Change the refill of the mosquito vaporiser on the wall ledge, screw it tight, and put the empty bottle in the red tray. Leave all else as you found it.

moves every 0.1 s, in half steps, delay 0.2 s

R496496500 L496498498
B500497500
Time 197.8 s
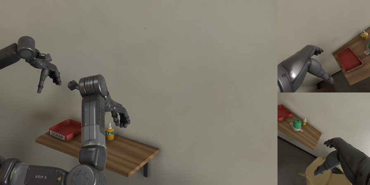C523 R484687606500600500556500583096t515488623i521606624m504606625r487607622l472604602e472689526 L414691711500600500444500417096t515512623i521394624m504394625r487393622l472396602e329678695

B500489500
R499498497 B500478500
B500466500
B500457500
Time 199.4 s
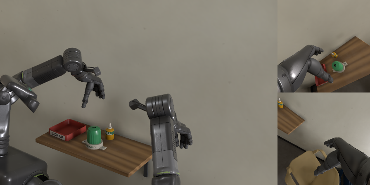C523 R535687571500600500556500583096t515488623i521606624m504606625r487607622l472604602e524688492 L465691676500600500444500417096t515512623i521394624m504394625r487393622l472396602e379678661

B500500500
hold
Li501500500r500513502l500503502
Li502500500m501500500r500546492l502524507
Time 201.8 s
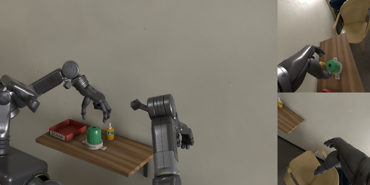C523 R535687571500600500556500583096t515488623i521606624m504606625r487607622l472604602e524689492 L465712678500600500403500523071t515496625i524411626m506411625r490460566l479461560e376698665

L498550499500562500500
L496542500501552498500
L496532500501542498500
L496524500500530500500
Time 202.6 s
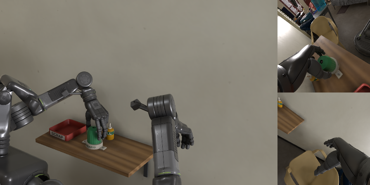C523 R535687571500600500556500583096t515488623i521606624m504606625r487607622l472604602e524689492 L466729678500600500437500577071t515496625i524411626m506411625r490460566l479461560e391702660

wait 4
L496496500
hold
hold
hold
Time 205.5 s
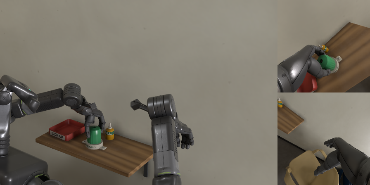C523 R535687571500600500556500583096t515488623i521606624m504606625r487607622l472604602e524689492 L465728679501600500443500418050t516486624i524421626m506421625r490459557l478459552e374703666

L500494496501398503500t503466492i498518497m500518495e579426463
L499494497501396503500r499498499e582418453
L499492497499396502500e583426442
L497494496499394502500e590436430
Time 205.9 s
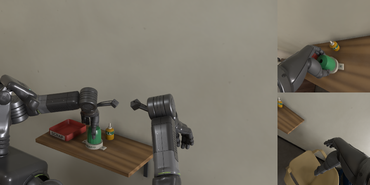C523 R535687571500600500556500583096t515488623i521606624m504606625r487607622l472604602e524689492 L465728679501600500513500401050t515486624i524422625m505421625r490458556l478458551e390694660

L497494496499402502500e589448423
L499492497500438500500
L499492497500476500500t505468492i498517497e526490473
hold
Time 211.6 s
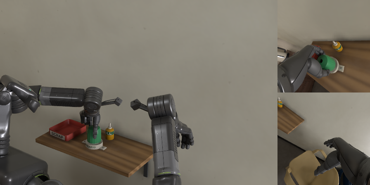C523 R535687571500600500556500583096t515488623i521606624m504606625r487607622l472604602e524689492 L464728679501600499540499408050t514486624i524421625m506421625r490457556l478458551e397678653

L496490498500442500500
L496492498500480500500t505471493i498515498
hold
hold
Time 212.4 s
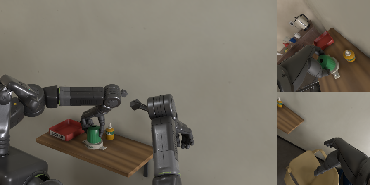C523 R535687571500600500556500583096t515488623i521606624m504606625r487607622l472604602e524689492 L464727679500600500582500442050t516486624i523420625m505421625r490457556l478458551e409679645

L496498498500514500500t500501500i500498500m500498500
L498498499500528500500t500502500i500498500m500498500
L498498499500560500500t500503500i500496500m500496500
L496496498500594500500t500507500i500494500m500493500r500502504l501502502e424466541
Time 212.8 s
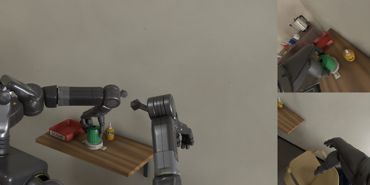C523 R535687571500600500556500583096t515488623i521606624m504606625r487607622l472604602e524689492 L464727679500600500579500438055t515488625i523418625m505419625r490457556l478458551e407679646

L496496500500612500500t500505500i500496500m501494500l500501503
L494498499500614500500t500503500i500499500m501497500r500502507l501502506e402482543
L496498498498612499500m501500500r500500504l500500504
L499496497498614499500t500499500m500501500r500500503l500500502e403510537
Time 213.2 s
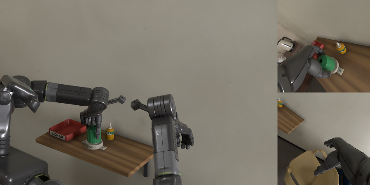C523 R535687571500600500556500583096t515488623i521606624m504606625r487607622l472604602e524689492 L465727679500600500531500405066t515494625i523413626m506413625r490459558l478460553e393673654

L499498497500614500500r500500502l500500502
L498498499500612500500
L497500501498606499500r500500502e436540522
L497498501498596499500r500500502l500500501
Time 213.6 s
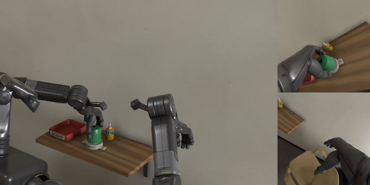C523 R535687571500600500556500583096t515488623i521606624m504606625r487607622l472604602e524689492 L465727679499600500443500418066t515493625i523413626m506413625r490459563l478460557e369677663

L497498501498592499500l500500501
L500498500499590497500r500501501
L499498502501592498500e524568511
L497498501500596500500l501501501e550580504
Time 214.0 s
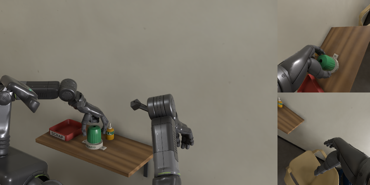C523 R535687571500600500556500583096t515488623i521606624m504606625r487607622l472604602e524689492 L464727679499600500406499466065t515493625i523413626m506413625r490459565l478460559e363683665

L497500501500600500500
L498502499500600500500
L498498499501596498500
L496498498501580498500
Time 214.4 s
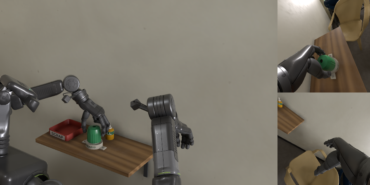C523 R535687571500600500556500583096t515488623i521606624m504606625r487607622l472604602e524689492 L465727679500600500409500542065t515493625i523413626m506413625r490460566l479461560e377698665

L496498498500544500500
L496496500502514501500
L495498502502502501500
hold
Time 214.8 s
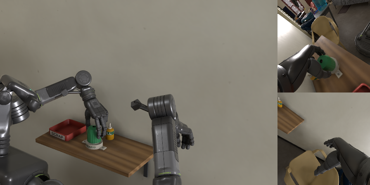C523 R535687571500600500556500583096t515488623i521606624m504606625r487607622l472604602e524689492 L465727679500600499437501577065t515493625i523413626m506413625r490460566l479461560e389696661

hold
L498498499500498500500i500501500m500502500
L498498499500496500500t500494500i500507500m500507500
L498498499500494500500t500489500i500511500m500511500
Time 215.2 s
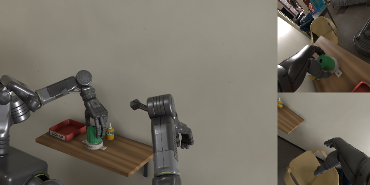C523 R535687571500600500556500583096t515488623i521606624m504606625r487607622l472604602e524689492 L465727679500600500437500578065t515493625i523413626m506413625r490460566l479461560e389696661

L498498499500492500500t500494500i500506500m500503500
L498496499500480500500t500491499i500503500m500504499r500500499l500500499
L496496500501464498500t502475496i499510499m500510497r500500497l500500498
L496496500501432498500t503460489i498518496m499519494l501500497e421506526
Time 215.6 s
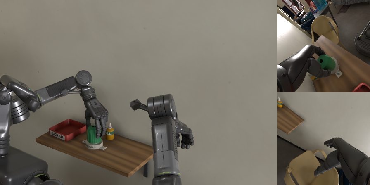C523 R535687571500600500556500583096t515488623i521606624m504606625r487607622l472604602e524689492 L465727679500600500434500575054t515489625i524420626m506420626r490460566l479461560e388697661

L496496498500406500500t504459488i498520496m499519494r500500497
L496496498500396500500t504457487i498523495m499523494r500500497l501499497
L499496497499398497500t503460487i498522495m500522494e436474509
L499496497499404497500t503463489i498521496m501520495r500500497l500500498
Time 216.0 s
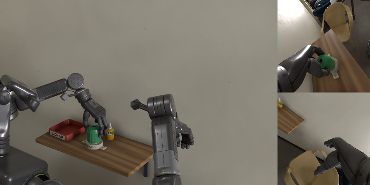C523 R535687571500600500556500583096t515488623i521606624m504606625r487607622l472604602e524689492 L465727679499600500408499539050t515485624i524421625m505421625r491460563l479461557e374698666

L497496496498406499500t503467492i498517497m501516496r500500497l500500498
L497496496500404500500t503473495i498513498m501514497l500500498e511480497
L497496496500396500500t503478496i498511498m500512497r499499498l500499498
L499494497500390500500t503481497i498510499m500510498r499499498l500499498
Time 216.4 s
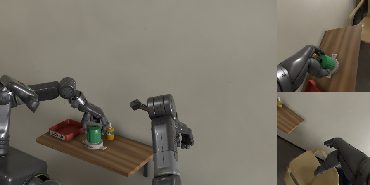C523 R535687571500600500556500583096t515488623i521606624m504606625r487607622l472604602e524689492 L465727679500600500408500462050t514486624i524421625m506421625r491460559l479461554e365691666

L499494497500386500500t503483498i499510499
L497494496500386500500t503480497i499511499m500511498r500499499l500499499e589466473
L497492496500386500500t504474495i499514498m500514497r500498499e599466464
L497492496499386502500t504470493i498516497m500516496l500499499e602476457
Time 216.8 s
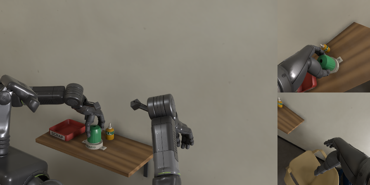C523 R535687571500600500556500583096t515488623i521606624m504606625r487607622l472604602e524689492 L465727679500600500452500412051t514487624i524421625m506420625r490459557l479460552e373687665

L497492496499386502500e605474447
L497492496499388502500r500499499e606462434
L497492496499390502500e601468425
L497492496500404500500t503471494i498515498m500515496e590494433
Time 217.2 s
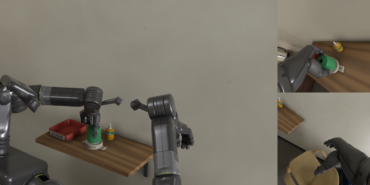C523 R535687571500600500556500583096t515488623i521606624m504606625r487607622l472604602e524689492 L465727679501600500540500408050t515486624i524421625m506421625r490458556l478458551e397679653

L497496496500442500500t502472494m500514496
hold
Lt501474495i499513498m501513497
hold
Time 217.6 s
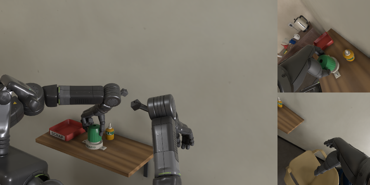C523 R535687571500600500556500583096t515488623i521606624m504606625r487607622l472604602e524688491 L465726678500600500581500442050t516487624i524421626m506421625r490457556l478458551e409678645

L496496498t501475495
L498482499500510500500m500512497
L498460499500524500500t501476496
L496434498500540500500
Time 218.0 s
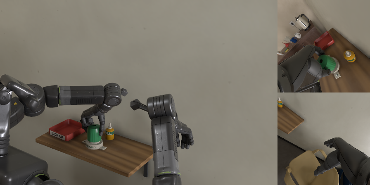C523 R535687571500600500556500583096t515488623i521606624m504606625r487607622l472604602e524689492 L465726679500600500582500442051t516487624i524421626m507421625r490457556l478458551e408678645

L496418498500552500500
L506432485500560500500e460450503
L520462467500562500500t501473495i498513498m500513497e468462501
L533488452500564500500e478478502
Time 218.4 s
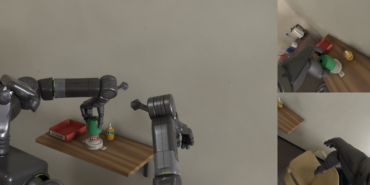C523 R535687571500600500556500583096t515488623i521606624m504606625r487607622l472604602e524689492 L465712678500600500560500420051t516487625i524422626m506421625r490457556l478458551e401668646

L540498447501566498500e484488505
L539504444498564499500e486496506
L537504443498564499500e491496504
L536516445500564500500
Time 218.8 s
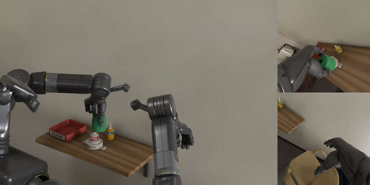C523 R535687571500600500556500583096t515488623i521606624m504606625r487607622l472604602e524689492 L472710669500600500517500402051t515487625i524422626m506421625r490457556l478458551e397664647

L533524452501562498500t502472495
L521550468499554497500
L508570486498544499500
L498578499498536499500
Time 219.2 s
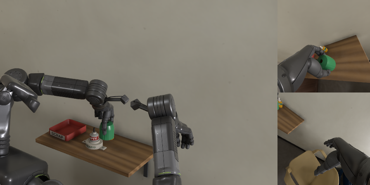C523 R535687571500600500556500583096t515488623i521606624m504606625r487607622l472604602e524689492 L480715658500600501472500404051t516487625i524421626m506421625r490457556l478458551e394667650

L496566500500528500500e483532523
L496550498501520498500e487524516
L496532498501514498500e495516509
L498516499498508499500
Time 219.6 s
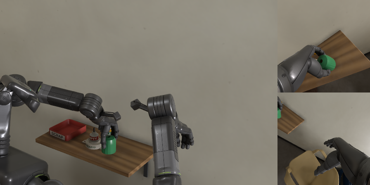C523 R535687572500600500556500583096t515488623i521606624m504606625r487607622l472604602e524689492 L481730657500600500449500414051t516487625i524421626m506421625r490457556l478458551e390675655

L497504501
hold
L497498501500500500500
hold
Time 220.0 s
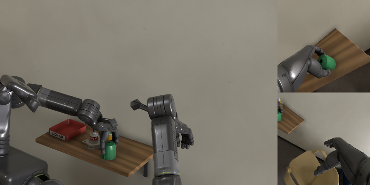C523 R535687571500600500556500583096t515488623i521606624m504606625r487607622l472604602e524689492 L481733657500600500445500417051t516487625i524421626m506421625r490457556l478458551e390676656

Lt501482497i499509499m500509498
L496498498500498500500t500496500i500502500m500502500
Lt500501500i500499500m500499500
L497498501t500501500i500498500m500498500
L497498501500502500500t500501500i500498500m500498500
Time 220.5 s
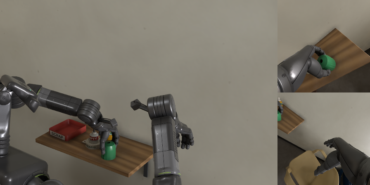C523 R535687571500600500556500583096t515488623i521606624m504606625r487607622l472604602e524689492 L481733657500600500445500416052t515488625i524421626m506421626r490457556l478458551e390676656

Lt500502500i500497500m500498500
L498496499501502498500t500506500i500494500m500494500r500501502l500501501
L498492499t500504500m500495500r500502506l501503503
L496482498502504501500r500501504l501502505
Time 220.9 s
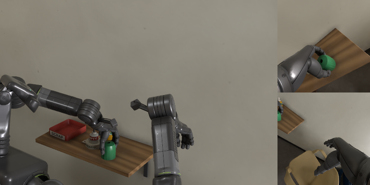C523 R535687571500600500556500583096t515488623i521606624m504606625r487607622l472604602e524689492 L481733657500600500445500417057t515490625i524418626m506418626r490457556l478458551e390676656

L496464498504516502500t500499500r500503504
L498444499506532501500r500501505l500500502
L496424500511548501500l500499503
L491420504512558502500l500500503e460478506
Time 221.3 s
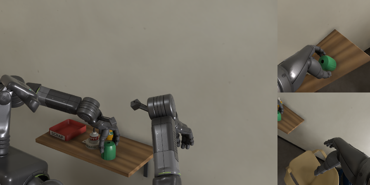C523 R535687571500600500556500583096t515488623i521606624m504606625r487607622l472604602e524689492 L481730657499600501440501420065t515494625i524413626m506414626r490459561l479461555e389675656

L483444516512564502500r500500502e451494515
L475474530512564502500r500500501e447514522
L469494538514564503500l500500501
L466500538514564503500
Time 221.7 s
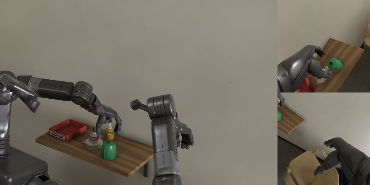C523 R535687571500600500556500583096t515488623i521606624m504606625r487607622l472604602e524689492 L479716659500599511411505454064t515493625i524413626m506414626r490460565l479461558e377673659

L465500540514566503500
L463500539514566503500
L465500540512564502500
L466502538512560502500
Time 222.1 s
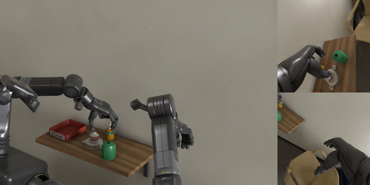C523 R535687571500600500556500583096t515488623i521606624m504606625r487607622l472604602e524689492 L472716668505598519400505500064t515493625i524413626m506414626r490460566l478461559e367681664

L470502534512554502500
L474502527511546501500e500518504
L481500519508534502500e502506501
L485498515506524501500
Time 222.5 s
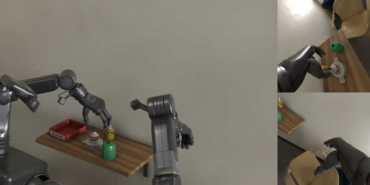C523 R535687571500600500556500583096t515488623i521606624m504606625r487607622l472604602e524689492 L467716675512596524407503536064t515493625i524413626m506414626r490460566l478461559e365687666

L492498507
hold
L497498501500500500500
hold
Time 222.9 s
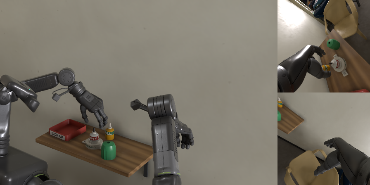C523 R535687571500600500556500583096t515488623i521606624m504606625r487607622l472604602e524689492 L465716678516596525415500553064t515493625i524413626m506414626r490460566l478461559e365688666

hold
L496518498m500501500
L496540498t500496500i499504500m500505500
L496554500
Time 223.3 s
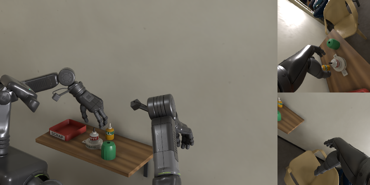C523 R535687571500600500556500583096t515488623i521606624m504606625r487607622l472604602e524689492 L465717679516596525415500553064t515493625i524413626m506414626r490460566l478461559e365689666

L496554503i500504500
L497546501t500498500i500501500
L498532499t500488499i500506500m500507499r500499498l501500499
L496516498t500499500i500501500m500501500r500499500l501500500
